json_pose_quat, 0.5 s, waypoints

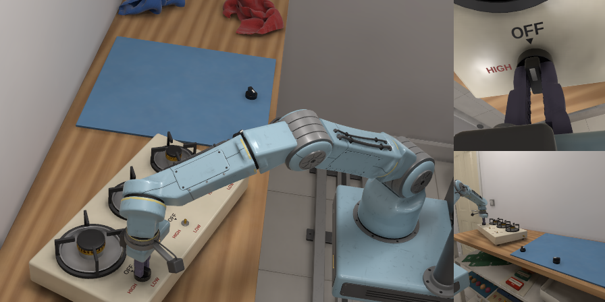R 611 371 101, 2 1 -100, -35 -94 -1, 10. Base. Camera 428 1342 1252, 3 -77 -64, -99 -12 9
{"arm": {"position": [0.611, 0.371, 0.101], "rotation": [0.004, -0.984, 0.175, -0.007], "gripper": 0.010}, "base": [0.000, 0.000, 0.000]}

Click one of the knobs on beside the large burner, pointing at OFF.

{"arm": {"position": [0.610, 0.372, 0.106], "rotation": [0.005, -0.986, 0.169, -0.006], "gripper": 0.021}}
